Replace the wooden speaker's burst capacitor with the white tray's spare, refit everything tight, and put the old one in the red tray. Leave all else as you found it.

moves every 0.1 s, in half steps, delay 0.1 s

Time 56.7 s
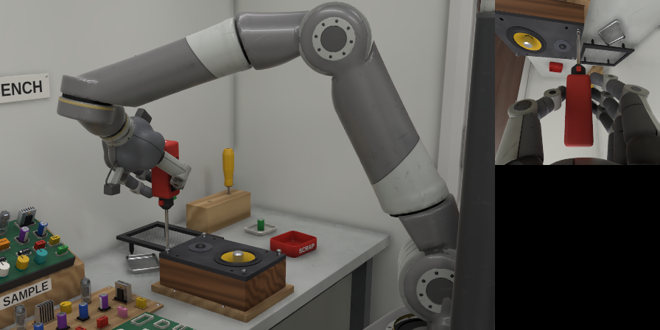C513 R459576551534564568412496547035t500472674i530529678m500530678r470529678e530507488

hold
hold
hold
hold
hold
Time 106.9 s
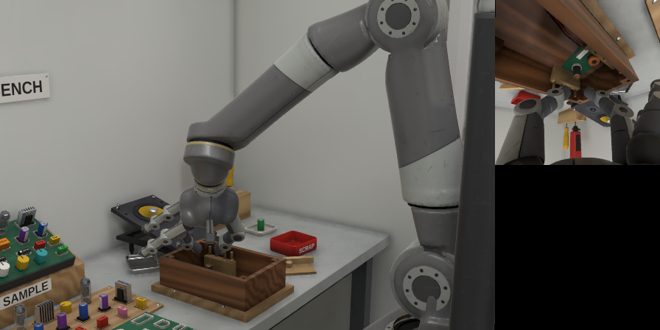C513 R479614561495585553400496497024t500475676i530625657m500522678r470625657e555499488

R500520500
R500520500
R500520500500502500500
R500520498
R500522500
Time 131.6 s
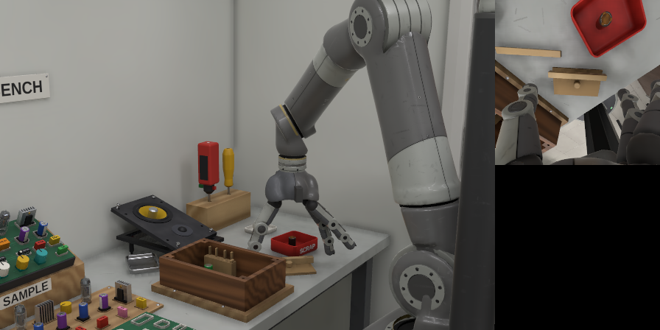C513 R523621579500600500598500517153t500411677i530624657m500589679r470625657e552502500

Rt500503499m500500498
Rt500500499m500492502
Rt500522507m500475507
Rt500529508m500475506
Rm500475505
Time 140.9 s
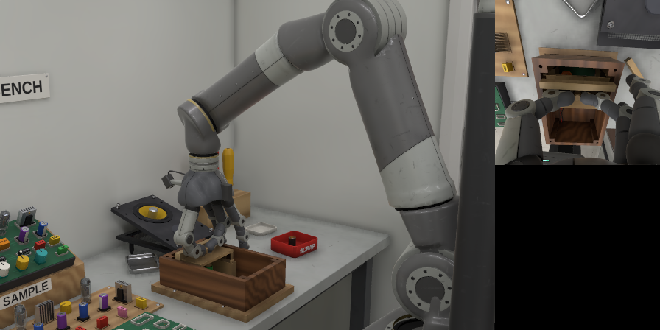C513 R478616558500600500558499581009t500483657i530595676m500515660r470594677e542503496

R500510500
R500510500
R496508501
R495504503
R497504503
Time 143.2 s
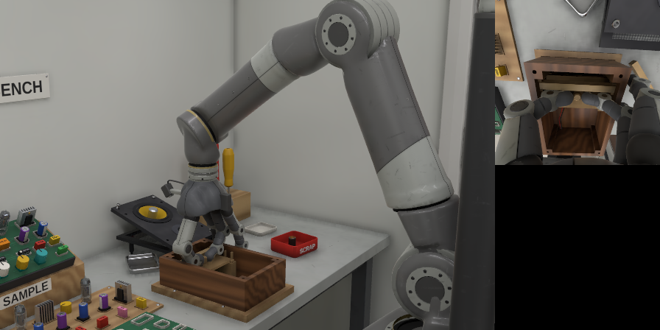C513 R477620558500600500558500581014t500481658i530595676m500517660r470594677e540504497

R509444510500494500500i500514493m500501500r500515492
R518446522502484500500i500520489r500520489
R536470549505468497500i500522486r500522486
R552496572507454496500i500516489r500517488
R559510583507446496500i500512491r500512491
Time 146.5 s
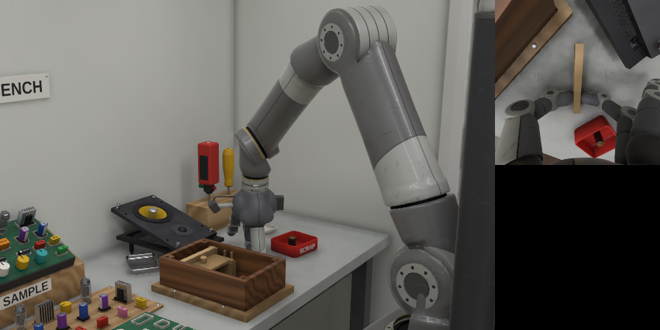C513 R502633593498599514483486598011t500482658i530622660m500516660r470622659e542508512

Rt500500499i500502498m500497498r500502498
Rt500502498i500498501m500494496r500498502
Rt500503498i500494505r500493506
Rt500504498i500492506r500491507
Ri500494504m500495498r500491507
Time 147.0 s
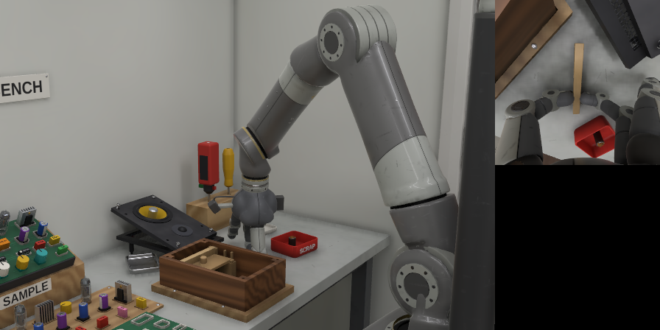C513 R502633593498599514483486598008t500482657i530614666m500514659r470616664e542508512

Ri500495503r500493505
Ri500499501r500495504
R500496500i500502499
R500488500
R500474500
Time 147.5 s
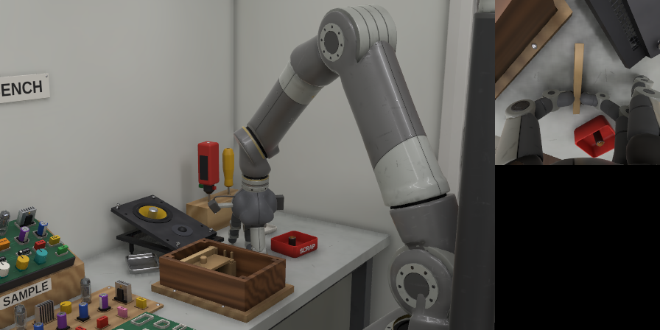C513 R502632593498599514483486598008t500483657i530607671m500514659r470607671e542507511

R500458498
R496438491500496500500
R490424482500488500500
R479426464500474500500
R470438445502462500500
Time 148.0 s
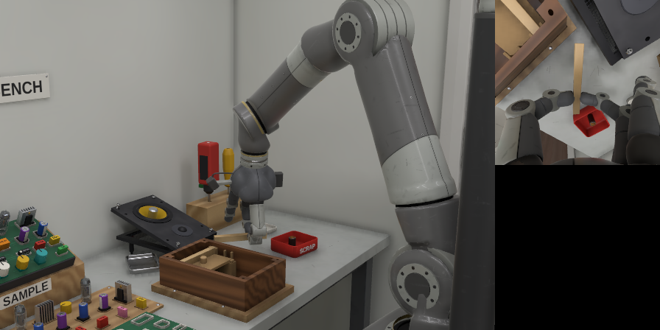C513 R500615588496599514473485595008t500483657i530608670m500514659r470606671e549503503

R462458429502452500500
R457476422500446502500
R454488420500444502500
R456494420500446502500
R463510431500454500500
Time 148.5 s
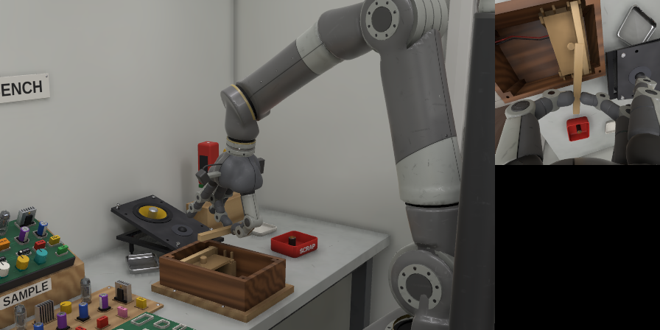C513 R488608567488599512431483570008t500483657i530608670m500514659r470606671e557499492

R473524449500464500500
R485526473499480502500
R494518491
R500510498500500500500
R500506500500500500500
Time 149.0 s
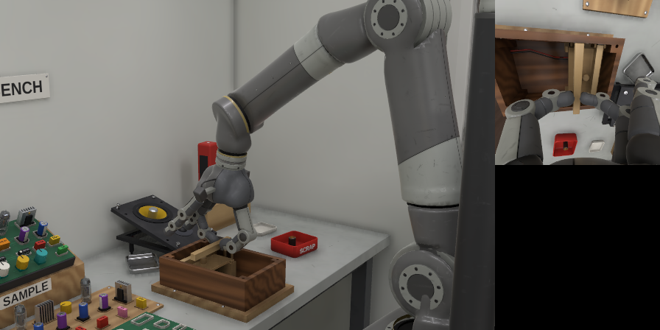C513 R484613560486598510420482558008t500483657i530608670m500514659r470606672e557499492

hold
hold
hold
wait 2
R500502500
R500504500
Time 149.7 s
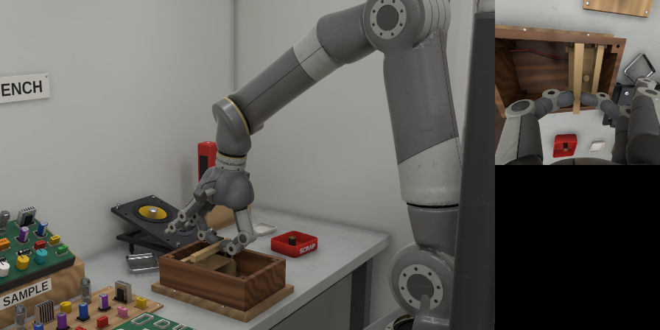C513 R484614560486598510420482558008t500483657i530608670m500514659r470606672e556499492

R500508500
R500510500
R500510500
R500510500
R500510500
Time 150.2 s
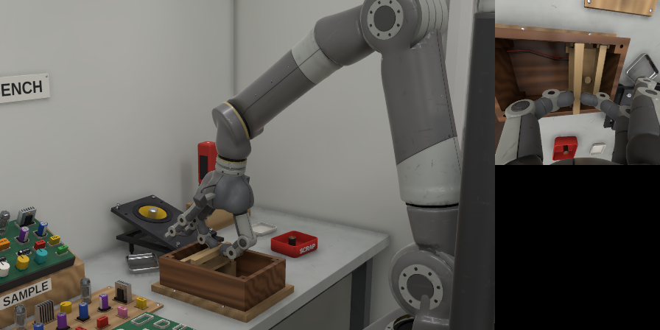C513 R484616560486598510420482558008t500483657i530608670m500514659r470606672e555500493

R500508500
R500508500
R500510500
R500512500
R500512500
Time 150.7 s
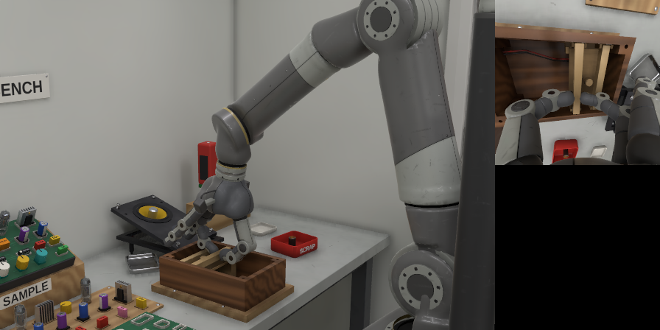C513 R484619560486598510420482558008t500483657i530608670m500514659r470606672e554500494

R500508500
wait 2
Rt500502499m500497499r500501499
Rt500499500m500499500r500501500
Rt500498500m500502500
Rt500497500m500503500r500502499
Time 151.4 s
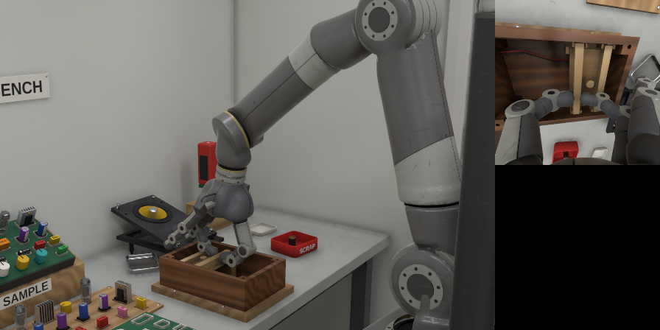C513 R484620560486598510420482558009t500482657i530608670m500514660r470605672e554500494

hold
Rr500499501
Rm500502500r500499500
hold
R500490500
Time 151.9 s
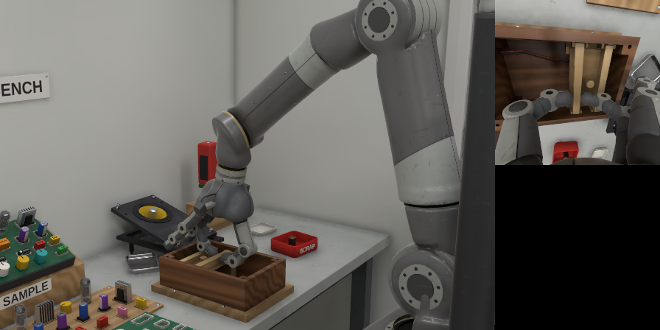C513 R484620560486598510420482558013t500480657i530608670m500516659r470605672e554500494

R500470500m500502501
R497456505500506500500i500506496r500507496
R491454513498512500500i500511492r500514491
R478462528494524499500r500520486
R466476547490542500500t500500501i500509493r500514490
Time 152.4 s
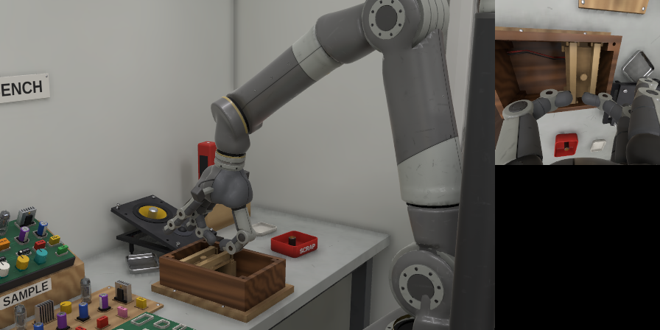C513 R483611562486598510424483563015t500480657i530614666m500518660r470608670e555500493

R455484562488556503500i500508493
R452484567489560507500i500505496r500505495
R452482567490560509500i500505496r500505495
R454482566492560508500i500505496
R452484567492558508500i500503497r500508493
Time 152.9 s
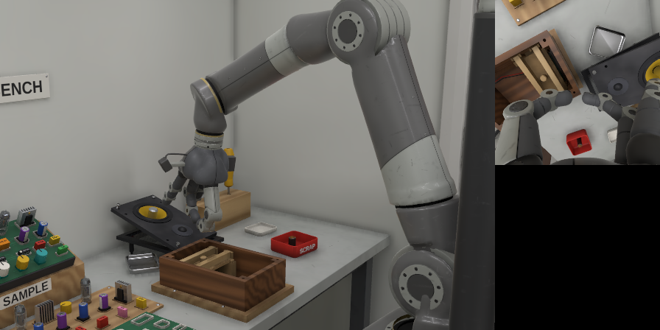C513 R471606579487599507468489594015t500479658i530622659m500518660r470618663e541506506

R452482567492558510500r500509492
R454482566495558512500r500507493
R454482566497560513500r500503497
R452484565499560515500
R454484565499558515500r500504496
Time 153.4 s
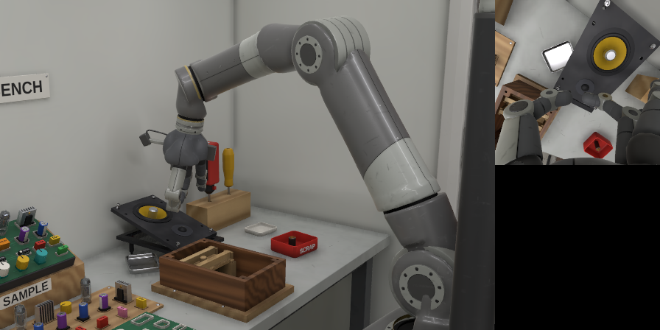C513 R457601598482598509525496597015t500479658i530624657m500518660r470622659e529515515

R458484555501550512500r500504496
R467488543502538510500
R479492526501524506500
R495496512
hold
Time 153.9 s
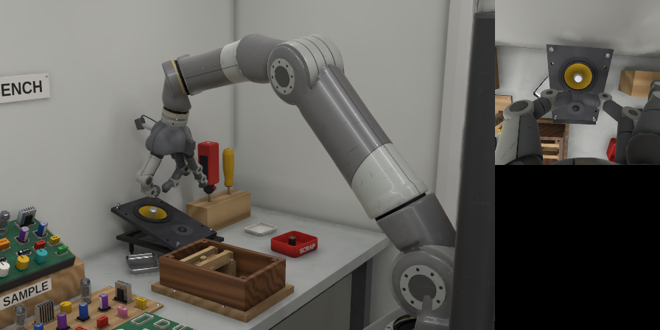C513 R449598609479596516558499581015t500479658i530625657m500518660r470622659e522521519

hold
hold
R500500500t500497503i500499501m500503503r500502498
Rt500482515i500491508m500518514r500494505
Rt500456522i500479515m500544521r500482512
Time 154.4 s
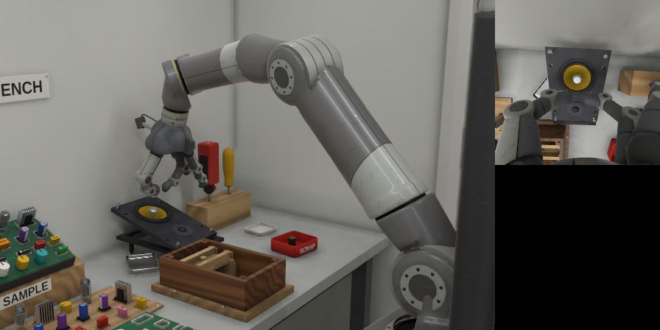C513 R449598609478596517558499581023t500476662i530623658m500522664r470620661e522521519

Rt500439516i500472518m500560516r500474516
Rt500444505i500474515m500554505r500480511
Ri500484508r500491504
Rt500482495m500515496
Rr500504497
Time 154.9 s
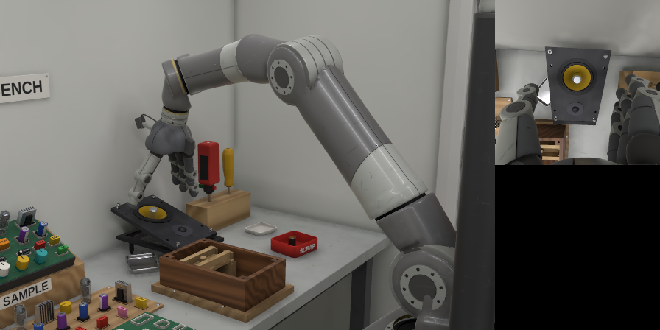C513 R449598609478596517558499581153t500410677i530592678m500588679r470589681e522521519

Rt500497499m500502499r500506496
R500510500r500506496
R498530500r500506496
R499548502r500506496
R499558502r500506496
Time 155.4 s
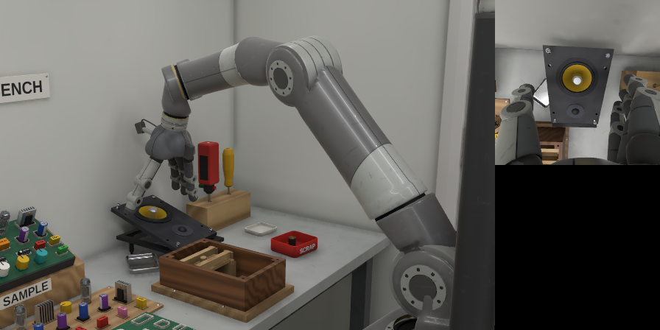C513 R449604610479596516558499581153t500407676i530591678m500590678r470588681e521522520

R500552500r500506496
R500538500r500506496
R500522500r500506496
Rr500507496
Rr500507496
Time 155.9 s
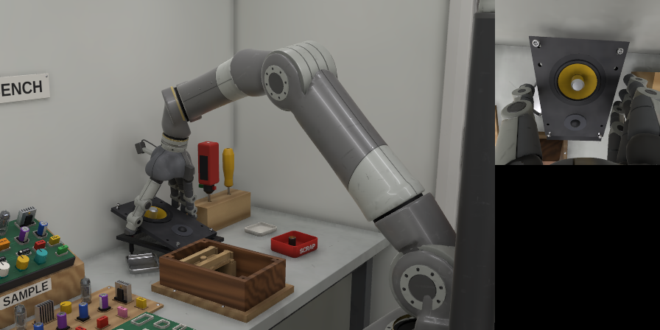C513 R448613610478596516558499581153t500407676i530591678m500590678r470588681e520523521

hold
hold
Rt500508500i500491500m500491500r500494497
R502500500t500512500i500487500m500487500r500490497
Rm500488500
R500500500t500509499i500491499m500496500r500496497
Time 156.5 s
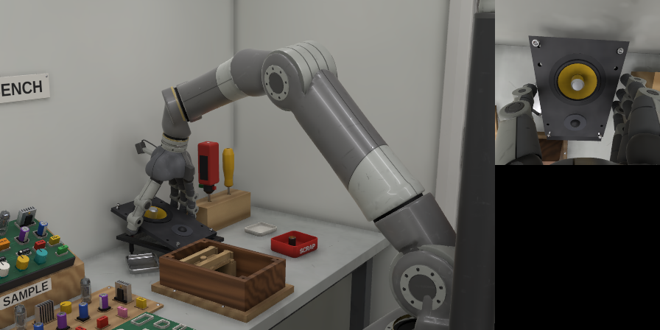C513 R449613610478596517558499581141t500416677i530580679m500580678r470579680e520523520

Rt500499500i500496500r500505499
Rt500504502m500496501r500497501
Rt500522506i500488503m500486503r500487503
Rt500542505i500480504m500477503r500476504
Rt500547503i500476504m500475503r500476503
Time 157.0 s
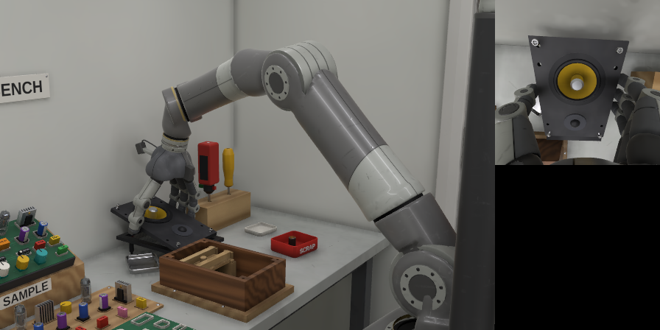C513 R448613610478596517558499581135t500419677i530577678m500577679r470577679e520523521

Rt500548501i500474503m500473502r500475502
Ri500474502
R500498500
R500494500
R500490500
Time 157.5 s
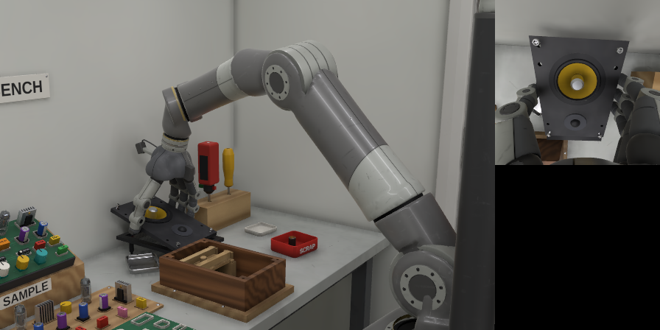C513 R448613610478596516558499581134t500420677i530576679m500576679r470576679e520523520

R500474500
R500452500
R503434495504494499500
R509420486509484496500
R515428476515472492500
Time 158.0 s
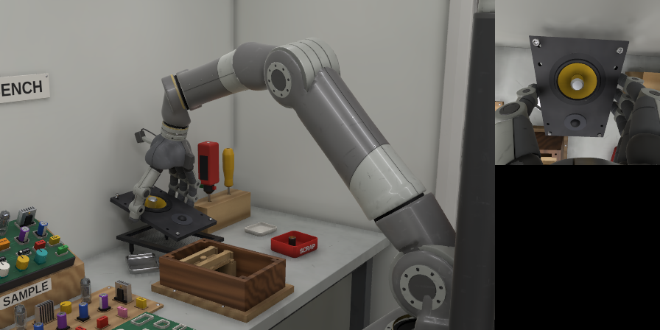C513 R449602609479596518555497583134t500420677i530576679m500576679r470576679e523519517

R519454469519462491500
R523480466523458492500
R524486463525456494500
R524484461524456496500
R524486463524456498500
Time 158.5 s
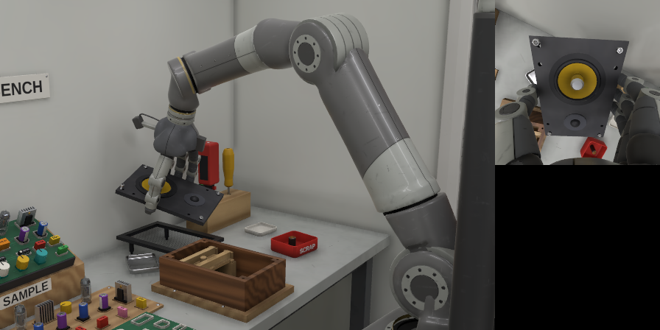C513 R454593600476592529520475595134t500419677i530576679m500576679r470576679e535508505

R527488467525456502500
R527486465524456505500
R527486465522458507500
R525488465521458509500
R523490468519460510500
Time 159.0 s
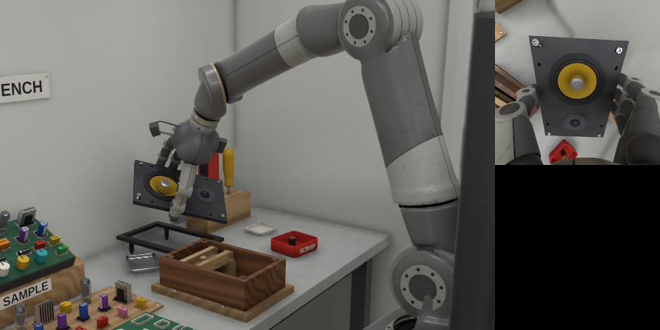C513 R460590591458583536483453587134t500419677i530576679m500576679r470576679e553500495

R523490474514464509500
R521492476512466507500
R520494479510466506500
R519494477507464504500
R519494477505462503500
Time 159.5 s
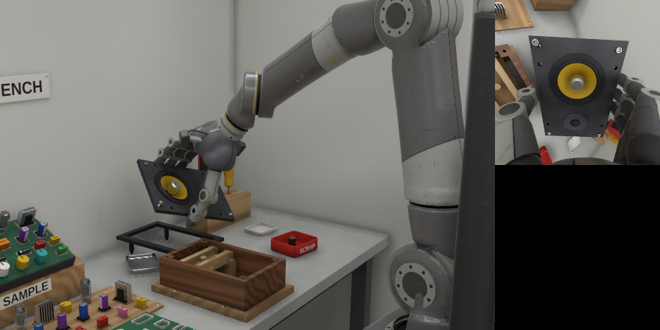C513 R466589584441575529459440569134t500419677i530576679m500576679r470576679e562498491

R520496473504454499500
R522500470503446495500
R524504470501442487500
R524506470500440482500
R522510470501440477500
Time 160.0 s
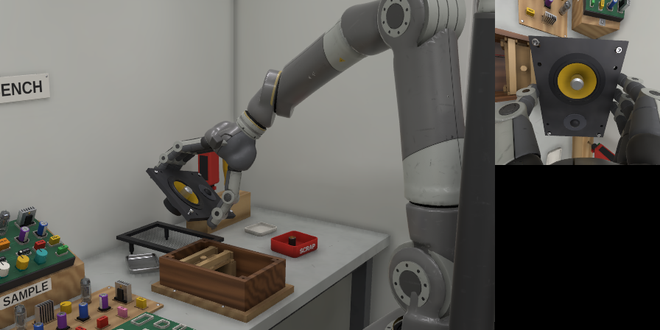C513 R471589575437578502429441540134t500419677i530576679m500576679r470576679e561499496

R518512471504442474500
R518510471508444471500
R519510469510444473500
R519510469512444474500
R519512469514446474500
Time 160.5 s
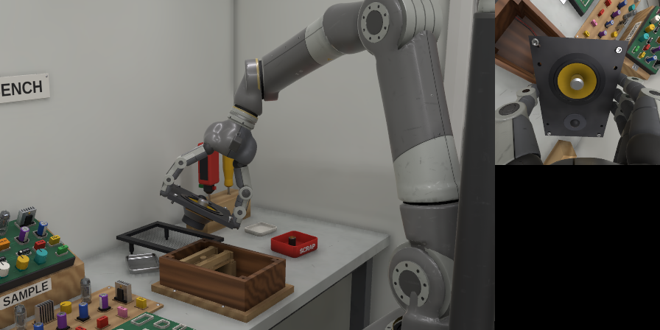C513 R477593566462590480409460490134t500419677i530576679m500576679r470576679e555501502

R517510467519446475500
R516510465522446478500
R518510465522446482500
R520510464522448482500
R519512467523452486500
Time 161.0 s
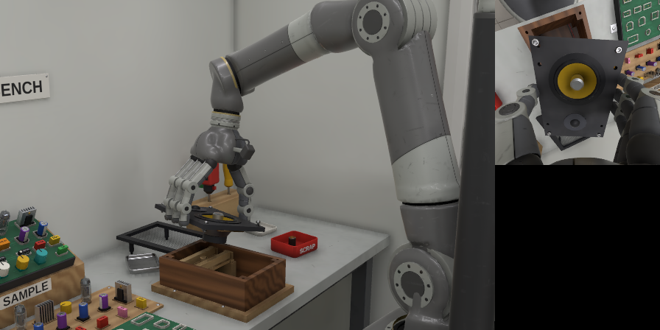C513 R482597557490599486422484440134t500419677i530576679m500576679r470576679e555500497

R517514469522456491500
R513530478517470494500
R506548490507486496500
R502546500501496498500
R500526500
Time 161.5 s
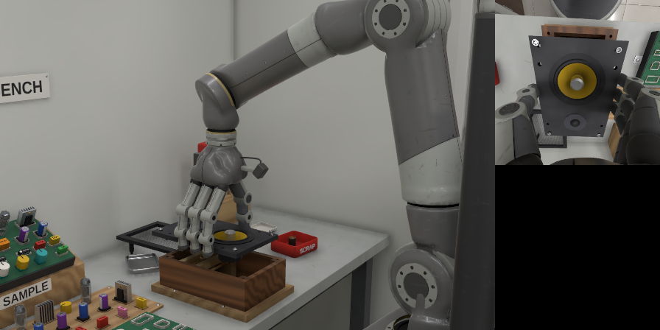C513 R486606552499600499442499419134t500419677i530576679m500576679r470576679e556500494

R502508500
R502502500
hold
hold
hold
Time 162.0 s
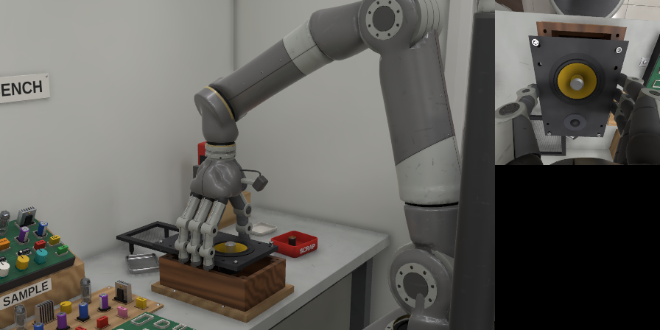C513 R486609552500600499442499419134t500419677i530576679m500576679r470576679e555500494

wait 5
Rt500547501r500475502
hold
R501498498
R508498490502500500500
R512496483
R514496482
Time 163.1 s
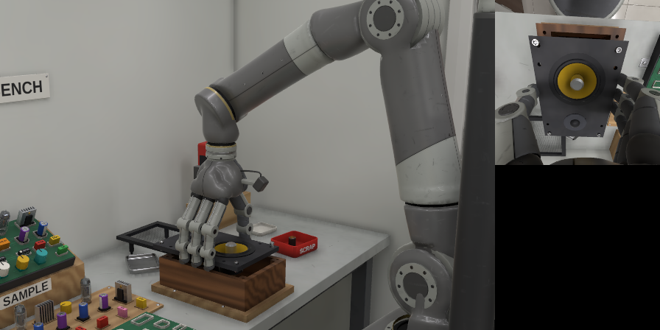C513 R487609551500600500442500419134t500419677i530576679m500576679r470576679e557499492

R512500489
R509500494t500546502
R507498494
R505498497
R501500498
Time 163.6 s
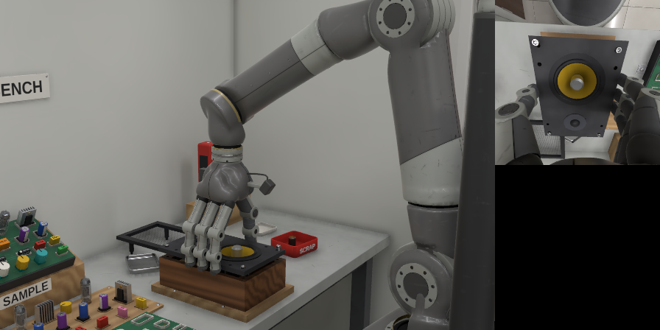C513 R489610548500600500441500419134t500419677i530576679m500576679r470576679e558499490

R500500500
hold
R500498500
hold
hold
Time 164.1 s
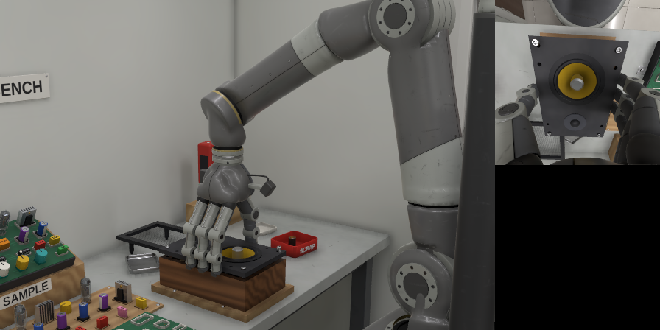C513 R489611548500600500441500419134t500419677i530576679m500576679r470576679e558499491

hold
R499492502
R499490502
hold
R502496500
R502498500
R502500500
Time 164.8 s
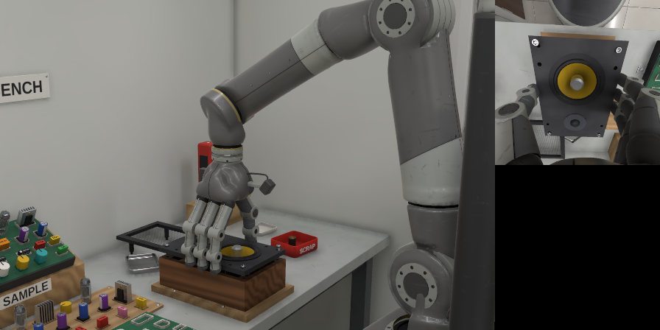C513 R489610548500600500442500419134t500419677i530576679m500576679r470576679e558499491

R501500498
Rt500545502m500475502
R500498500
hold
hold
